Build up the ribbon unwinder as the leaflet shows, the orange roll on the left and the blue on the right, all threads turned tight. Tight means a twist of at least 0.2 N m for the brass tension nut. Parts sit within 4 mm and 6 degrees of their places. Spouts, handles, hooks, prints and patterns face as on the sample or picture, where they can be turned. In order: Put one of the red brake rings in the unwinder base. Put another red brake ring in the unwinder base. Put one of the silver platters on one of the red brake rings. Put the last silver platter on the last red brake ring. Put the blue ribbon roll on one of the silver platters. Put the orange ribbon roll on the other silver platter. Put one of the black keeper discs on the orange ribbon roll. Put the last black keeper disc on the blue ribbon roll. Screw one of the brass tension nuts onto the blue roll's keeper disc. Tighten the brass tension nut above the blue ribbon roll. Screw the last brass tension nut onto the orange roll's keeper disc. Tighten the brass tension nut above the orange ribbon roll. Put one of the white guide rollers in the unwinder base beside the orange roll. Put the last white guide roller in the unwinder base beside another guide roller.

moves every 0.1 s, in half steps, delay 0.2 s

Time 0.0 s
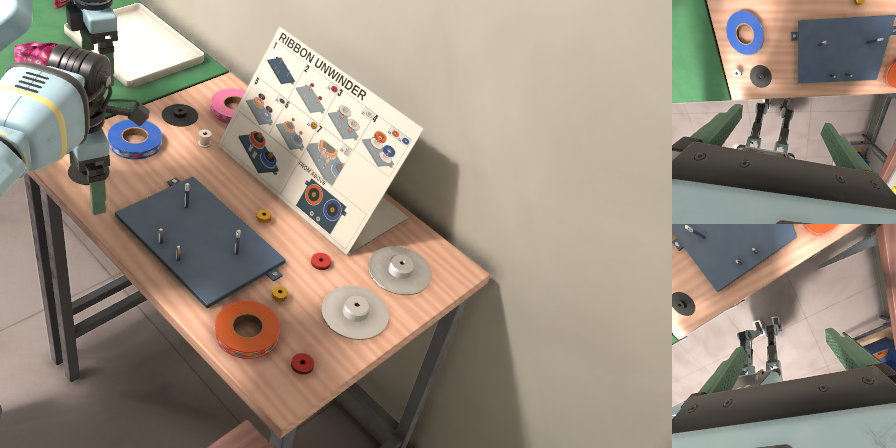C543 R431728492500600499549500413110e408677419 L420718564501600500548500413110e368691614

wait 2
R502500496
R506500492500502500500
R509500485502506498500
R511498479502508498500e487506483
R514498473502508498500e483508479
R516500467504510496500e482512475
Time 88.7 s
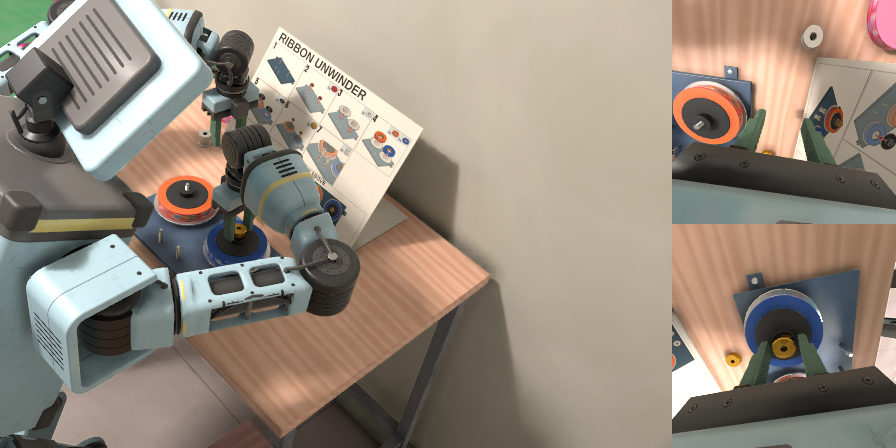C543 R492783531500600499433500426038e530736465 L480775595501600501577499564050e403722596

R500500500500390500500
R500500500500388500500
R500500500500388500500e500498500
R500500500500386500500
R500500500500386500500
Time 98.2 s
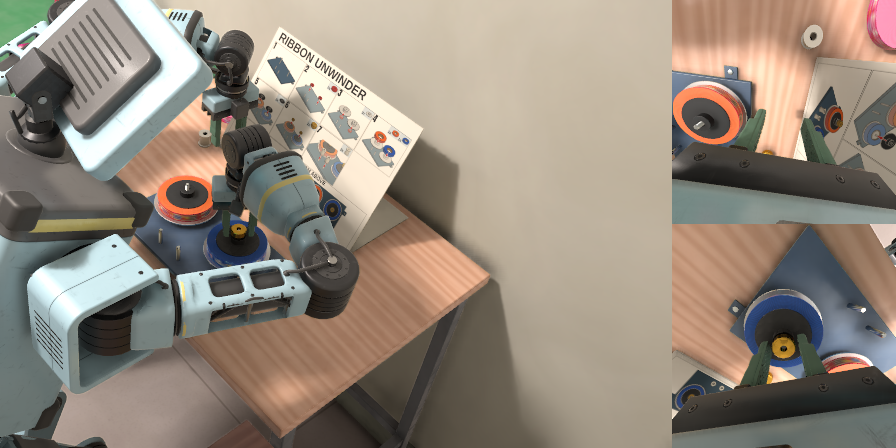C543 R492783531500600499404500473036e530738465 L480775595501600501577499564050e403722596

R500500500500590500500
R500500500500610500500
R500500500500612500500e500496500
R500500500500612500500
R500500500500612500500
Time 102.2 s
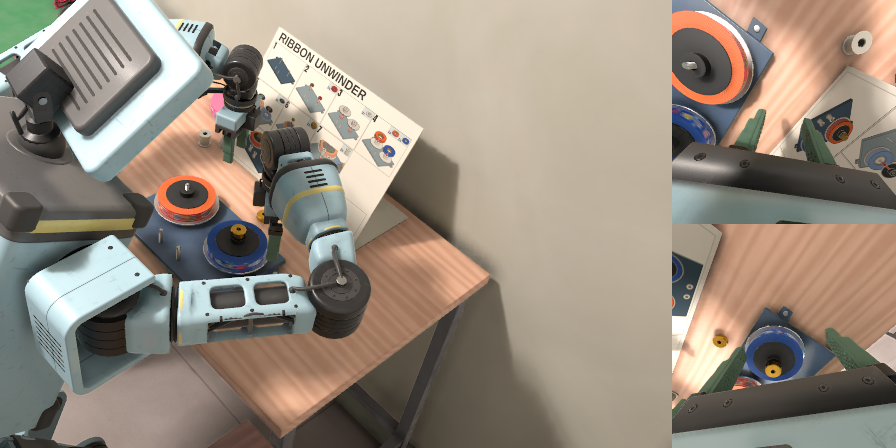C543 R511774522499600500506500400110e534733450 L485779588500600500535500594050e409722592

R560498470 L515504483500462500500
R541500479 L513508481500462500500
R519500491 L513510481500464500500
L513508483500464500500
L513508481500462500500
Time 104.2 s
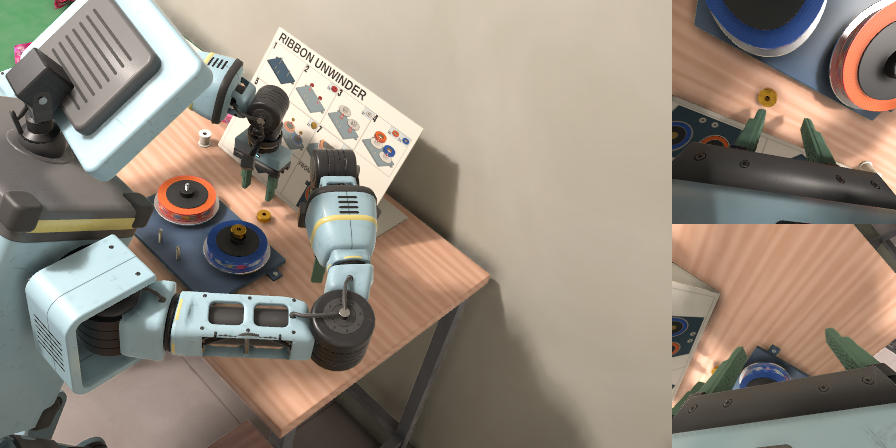C543 R530774513500600500507500400110e535734437 L500787568500600500413500549050e424724579

L513514483500464500500
L513518483500466500500
L509518487500474500500
L507514492500482500500
L504508496
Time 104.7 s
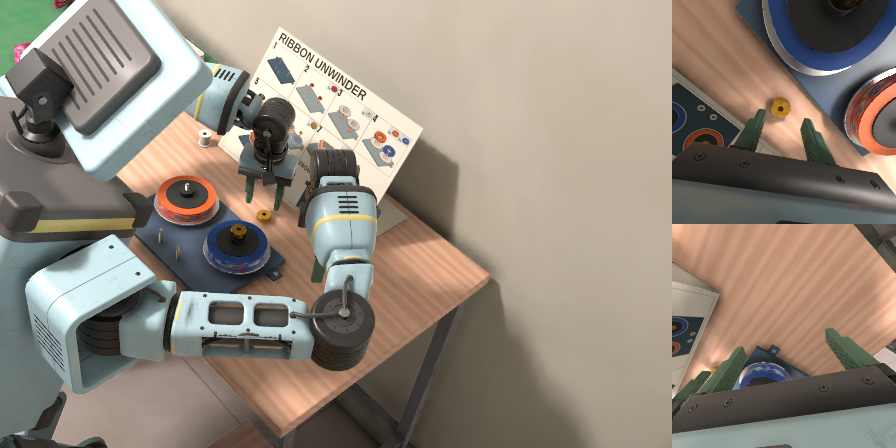C543 R530774513500600500507500400110e535734437 L504791563500600500401500516050e428726574

hold
hold
L500512500502498498500
L500524500502496498500e502504500
L500532500
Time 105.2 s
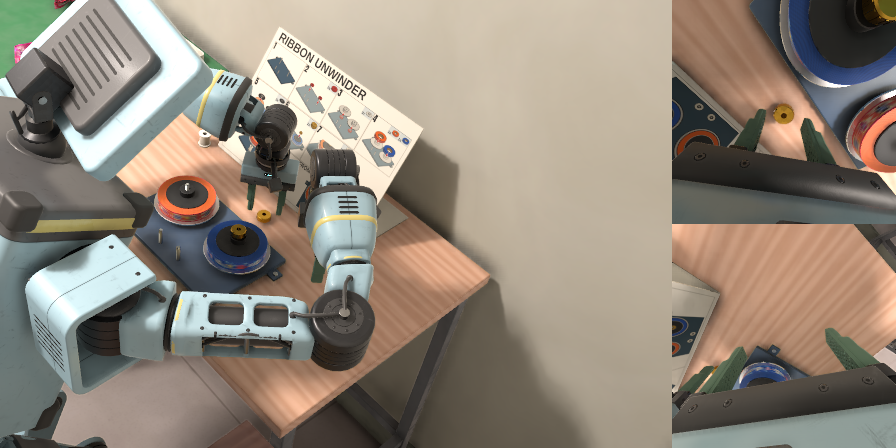C543 R530774513500600500507500400110e535734437 L504793562500600500400500508050e429727573

L500528500
L500518500
hold
hold
L500500498500500500460
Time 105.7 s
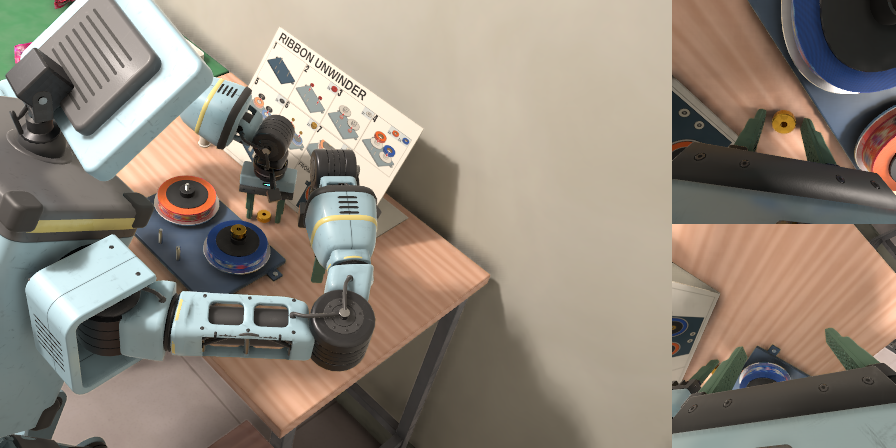C543 R530774513500600500507500400110e535734437 L505799562501600501400501507050e429730573

L500500500500500500460
L500500500500500500460
hold
hold
hold
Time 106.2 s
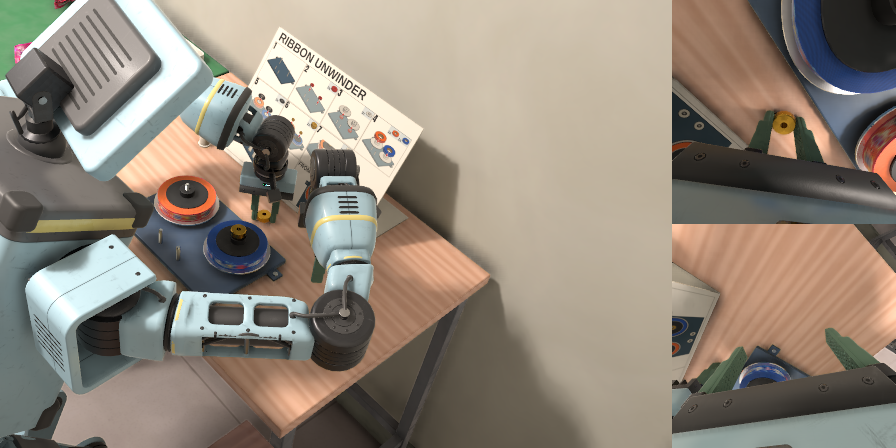C543 R530774513500600500507500400110e535734437 L505799562501600501400501507028e429730573

L500478500
L498454500
R500500500 L492430500500496500500
L484418501500490500500
L466416502500482500500
L450428501498474502500
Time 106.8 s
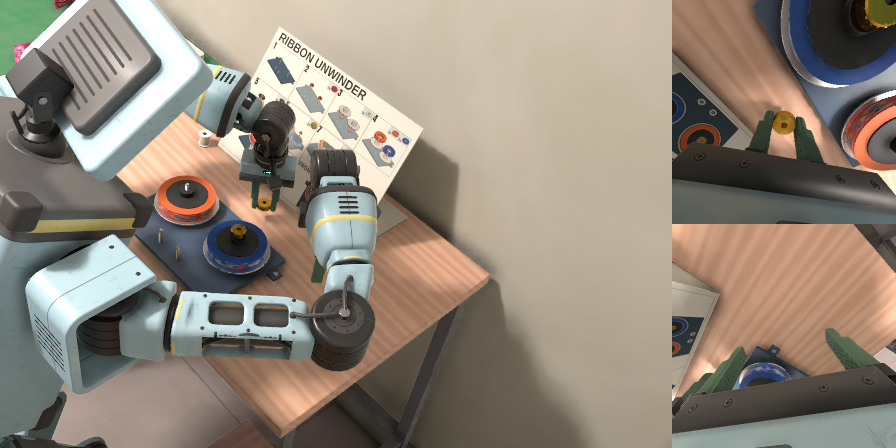C543 R530774513500600500507500400110e535734437 L503788562501600501400501505028e428725574

L438448500498466502500
L432468498500462500500
L430482500500460500500
L430492500498462502500
L428498498498462502500e446472529
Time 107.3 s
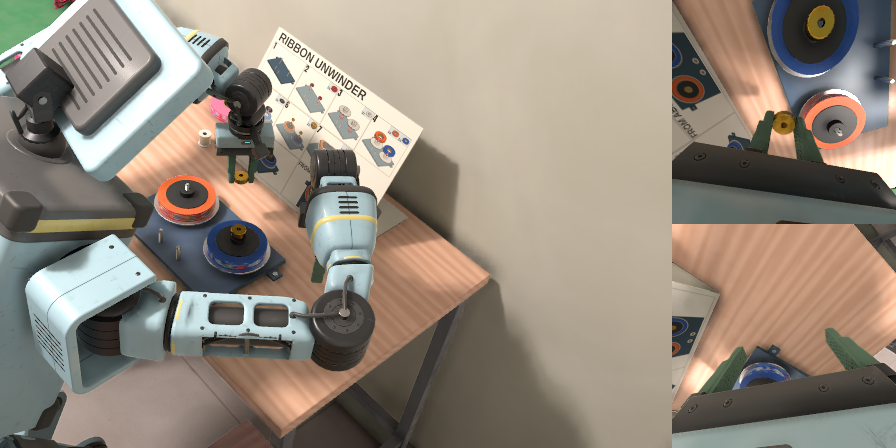C543 R530774513500600500507500400110e535734437 L488774562502600501403502476028e416712583

L430500498500460502500
L432504500500462502500
L436510500498464500500
L448514501500472500500
L464516500500482500500
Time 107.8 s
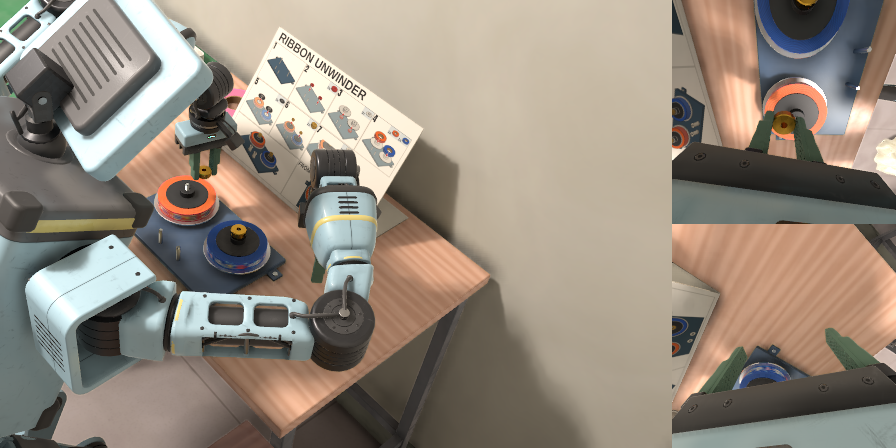C543 R530774513500600500507500400110e535734437 L470774562501600500417501444028e402705591

L482510499500490502500
hold
hold
hold
L502506500
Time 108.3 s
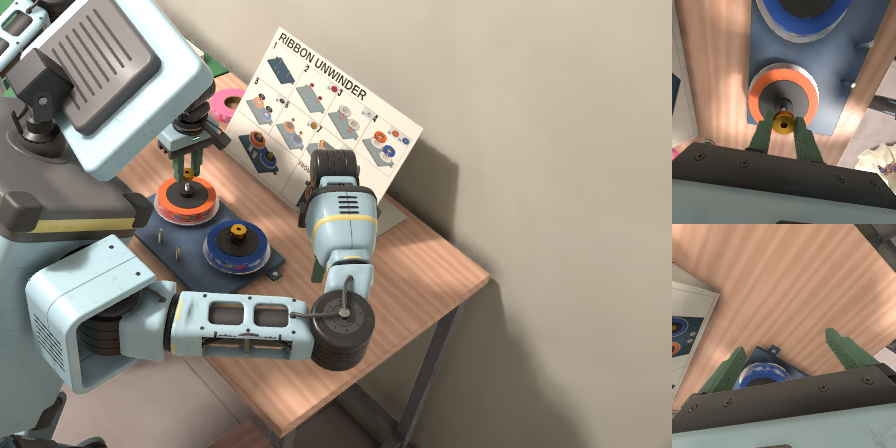C543 R530774513500600500507500400110e535734437 L463776562500600500425500434028e396704594

L504514498500500498500
L502516498
L500514500
L500512500
L500512500
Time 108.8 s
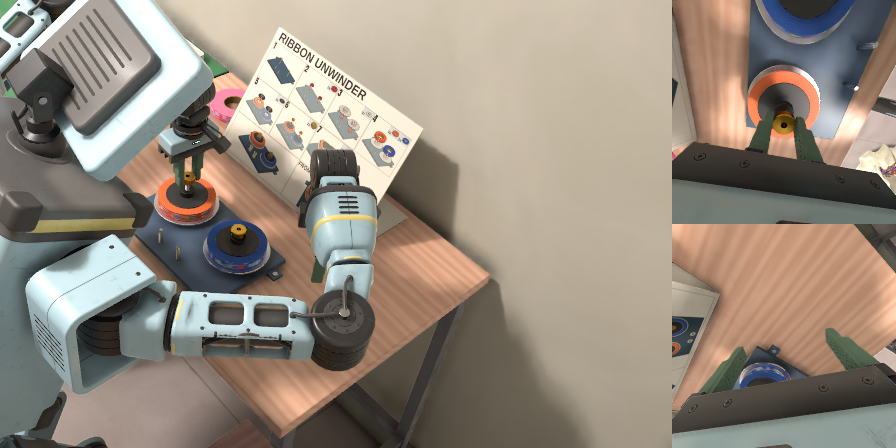C543 R530774513500600500507500400110e535734437 L463779562501600500425501434028e396705594

L500512500
L500512500
L500508500
hold
hold
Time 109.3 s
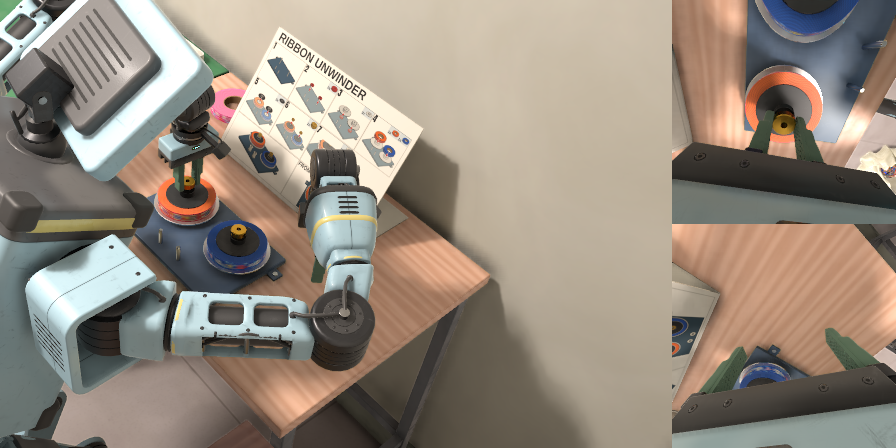C543 R530774513500600500507500400110e535734437 L463782562501600500425501434028e397707595

L500500500500546500500
L500500500500592500500
L500500500500610500500e496516508
L500500500500610500500
L500500502500612500500
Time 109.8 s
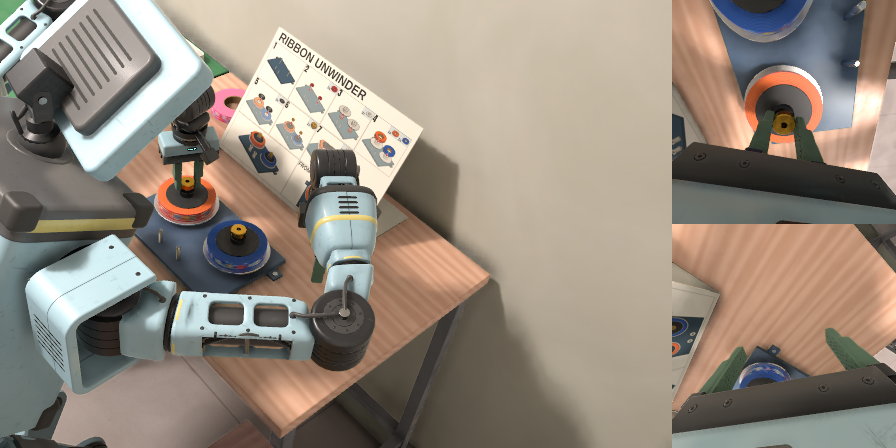C543 R530774513500600500507500400110e535734437 L463782562501600500404501471028e397709595

L500500502500612500500
L500500502500610500500e500514504
L500500502500610500500
L500500502500612500500
L500500502500612500500e498512504
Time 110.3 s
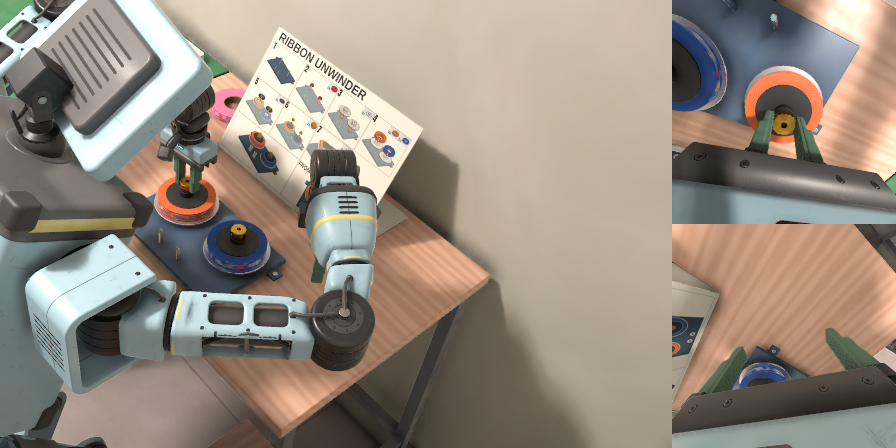C543 R530774513500600500507500400110e535733437 L463782562501600500426500567028e397714597

L502500502500612500500
L502500502500610500500
L502500502500610500500e500508502
L502500502500612500500
L502500502500612500500
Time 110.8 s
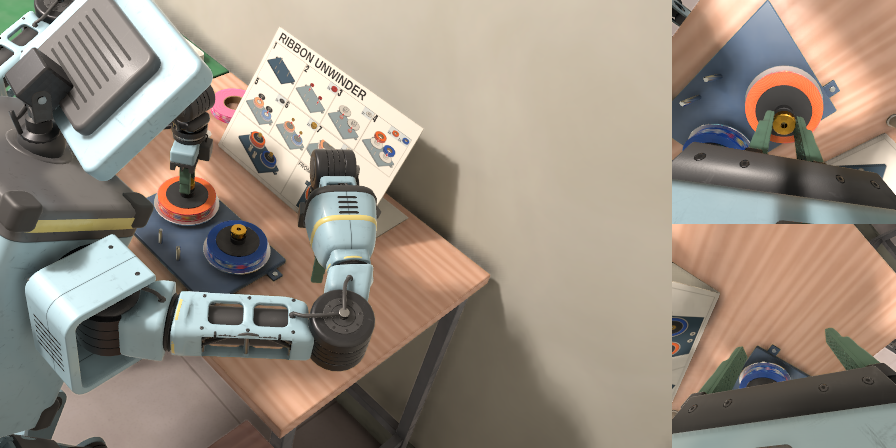C543 R530774513500600500507500400110e535733437 L463782562501600500520499598028e396718598

L502500502500610498500
L502500502500610498500
L502500502500612500500e502504500
L504500502500612500500
L504498502500612498500
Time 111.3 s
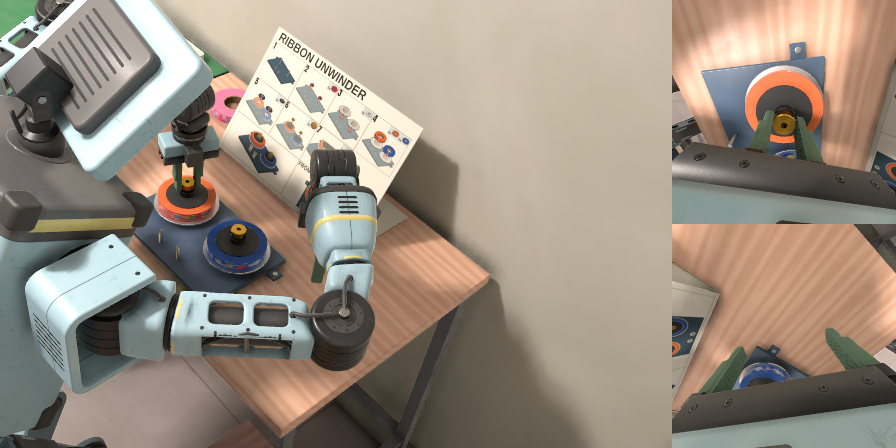C543 R530774513500600500507500400110e535733437 L463783562501600500594499533028e396721599

L504498502500612498500
L502498500500612498500
L502498500500610498500e502506500
Re500496500 L502498500500610498500
L502498500500612498500
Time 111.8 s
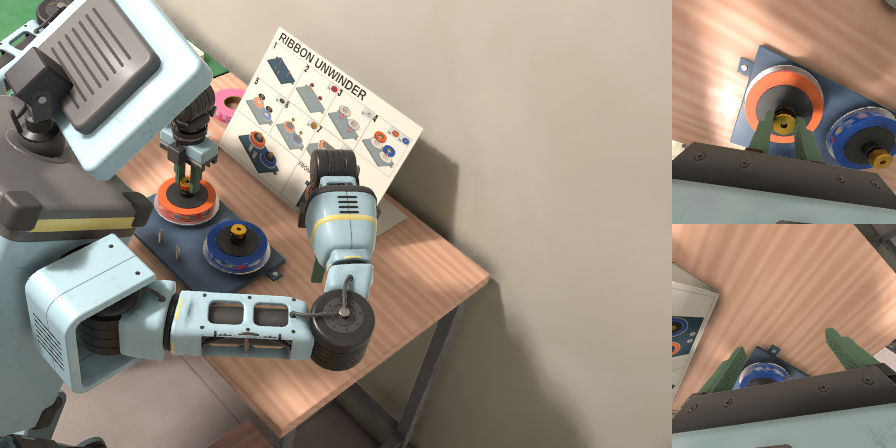C543 R530774513500600500507500400110e535733437 L463783562501600500577500436028e396724599

L502498500500612498500
L502498500500610498500
L502498500500604498500e500502500
L502498500500566500500
L502498500500524500500
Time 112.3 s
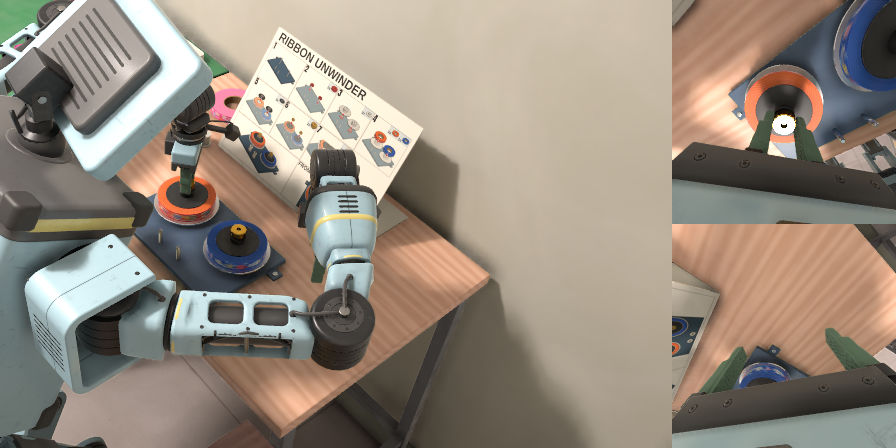C543 R530774513500600500507500400110e535733437 L463783562501600500485501401028e396726600

hold
hold
L502498500500500500510
hold
hold
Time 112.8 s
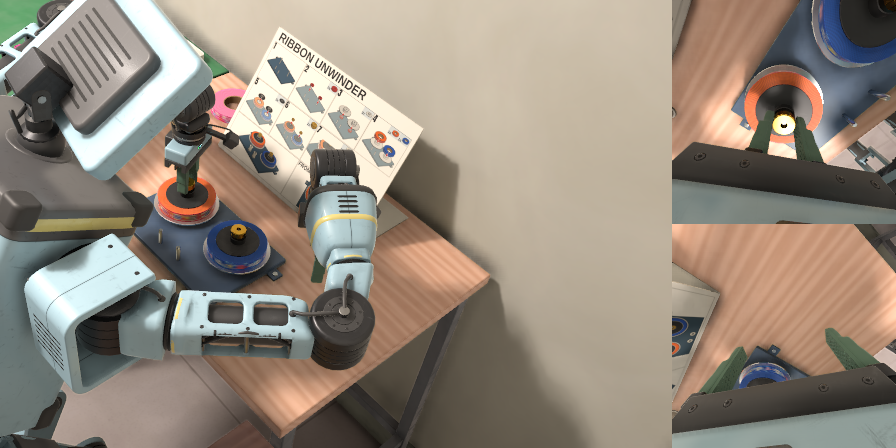C543 R530774513500600500507500400110e535733437 L463783562501600501466501406030e397726600

hold
L498502500500492500500
L500502500500454500500
L500500500500412500500
L500500500500392500500e498492500
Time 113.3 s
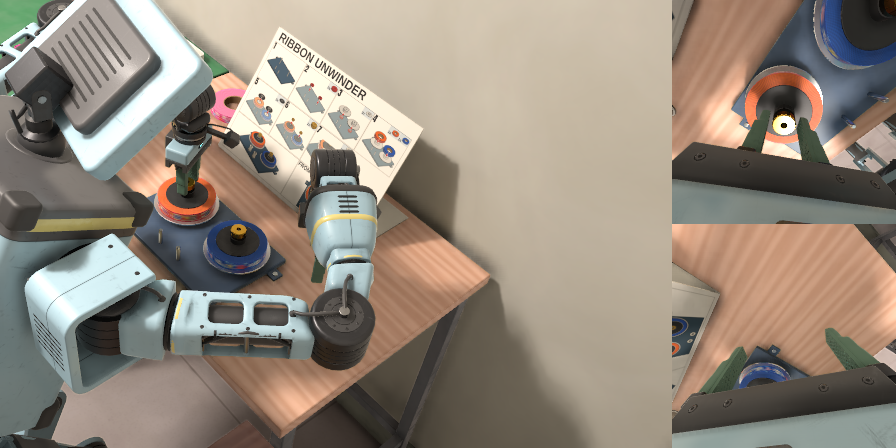C543 R530774513500600500506500400110e535733437 L464783562501600501471501404038e397726600

L500500500500388498500
L500500500500388498500
L500500500498388500500e500486498
L500500500498388500500
L500500500500390500500
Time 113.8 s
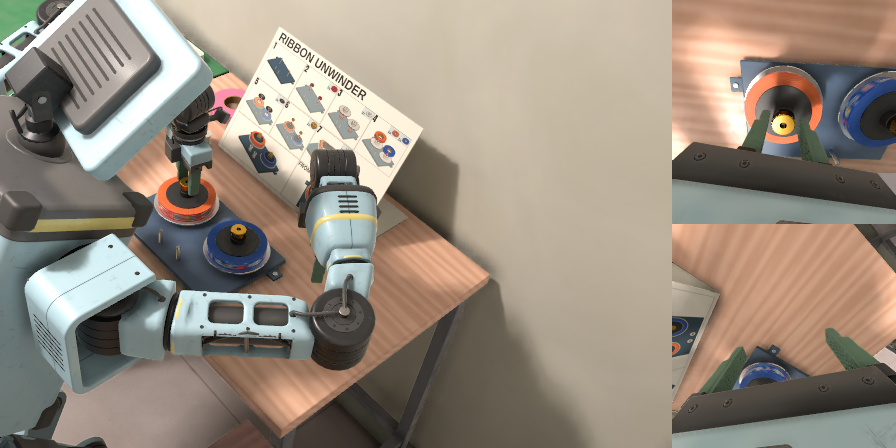C543 R530774513500600500507500400110e535733437 L464783562502600501565500424038e396725600

L498500500500390500500
L500500500500388500500
L500500500500388500500e502486498
L500500500500388500500
L500498500500388500500
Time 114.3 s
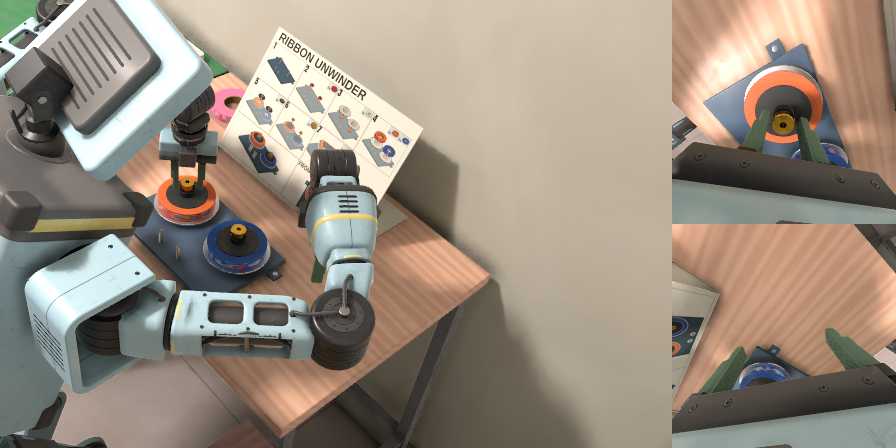C543 R530774513500600500507500400110e535733437 L464783562501600501599499517038e396722599

L500500500498388500500e498488498
L500500500500388498500
L500500500500388500500
L500500500500390500500
L500500500500390500500e500482496
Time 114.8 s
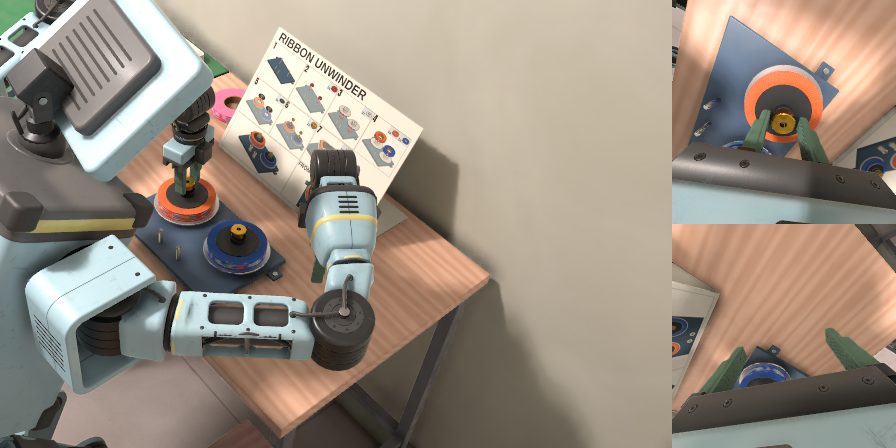C543 R530774513500600500507500400110e535733437 L464782562501600501535499594038e396718598

L500500500500388500500
L500500500500388500500
L500502500500388500500
L500498500500388500500e502482494
L500500500500390500500
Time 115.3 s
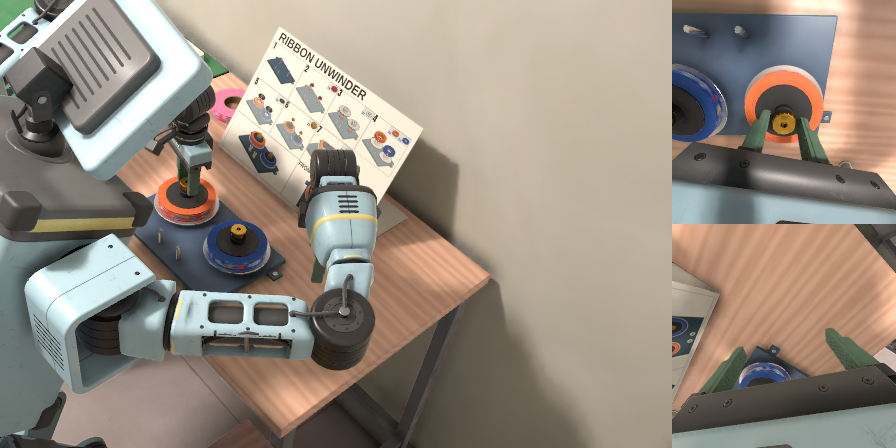C543 R530774513500600500507500400110e535733437 L464783562501600501438500578038e397715598

L500500500500388500500
L500500500500388500500
L500498500500388500500e500476492
L500500500500390500500
L500500500500398500461
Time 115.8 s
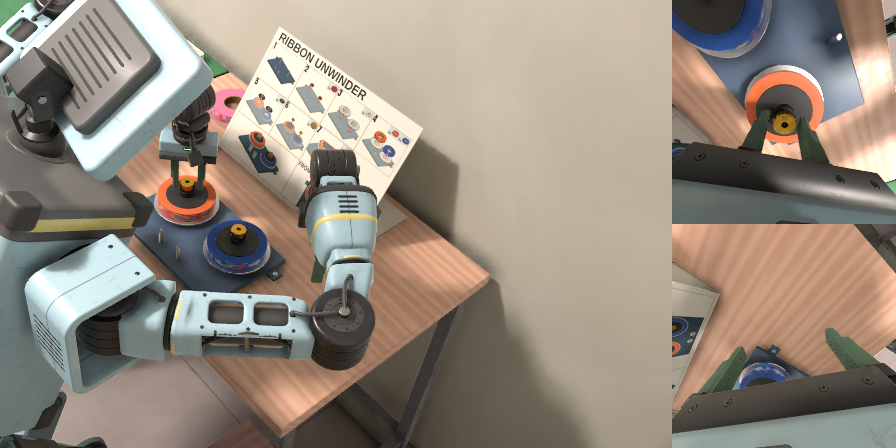C543 R530774513500600500507500400110e535733437 L464783562501600500401501486038e397711596

L500500500500438500500
L500500500500490500500
L502500502500548498500
L502500502500590498500
L502500502500610500500
